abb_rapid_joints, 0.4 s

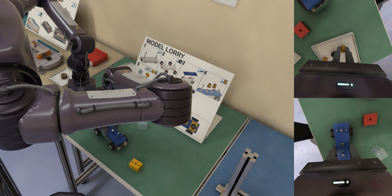R joints 87 17 -115 110 -56 -9 75, 334 18 50, -5 17 -98, 97 24 0, 43. L joints 83 58 -117 129 -65 -23 45, 295 213 41, 0 0 -100, -93 36 0, 15. Torso joints 827. Base. Camera 125 -615 807, 37 65 -67, 88 -47 4
T_ROB_R: MoveAbsJ [87.1,16.7,-114.8,109.7,-56.3,-8.8,75.5], vmax, fine, tool0;
T_ROB_R: g_MoveTo 43.2;
T_ROB_L: MoveAbsJ [83.1,58.5,-117.5,129.0,-65.2,-23.5,45.4], vmax, fine, tool0;
T_ROB_L: g_MoveTo 14.8;
Set_torso [827.5];
Set_base [0.0,0.0,0.0];

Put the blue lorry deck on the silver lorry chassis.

T_ROB_R: MoveAbsJ [86.8,15.9,-116.3,108.7,-54.7,-9.1,75.0], vmax, fine, tool0;
T_ROB_R: g_MoveTo 33.3;
T_ROB_L: g_MoveTo 0.0;
Set_base [0.0,-0.3,0.0];
